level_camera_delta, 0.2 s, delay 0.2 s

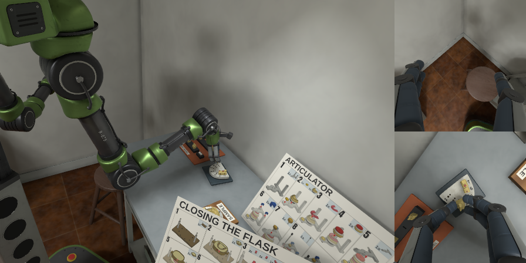R 150 749 929, 26 96 -7, -22 -1 -97, 10, tips 0 -14 145, 12 13 147, -12 13 146. L -576 796 1398, 11 80 59, 95 9 -29, 126, tips 0 75 145, 12 -74 147, -12 -74 147. Base. Camera 849, 5 56 83, 100 -9 0

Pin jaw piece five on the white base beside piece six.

R503502495504509507490t500505498i500495498m500494498 L500500500 B500500500
